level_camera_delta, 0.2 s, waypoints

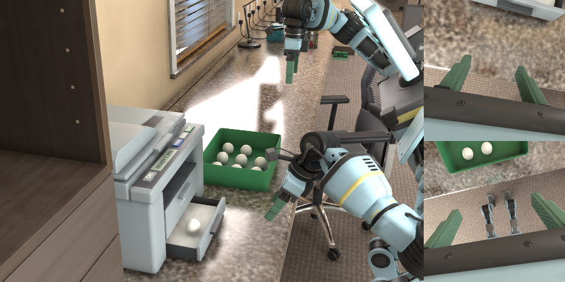R 256 437 1429, 0 100 0, 28 0 96, 110. L 152 642 973, -45 88 13, 29 1 96, 70. Camera 791, 0 43 90, 100 0 0

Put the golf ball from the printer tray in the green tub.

R499500500 L467504507500500500500
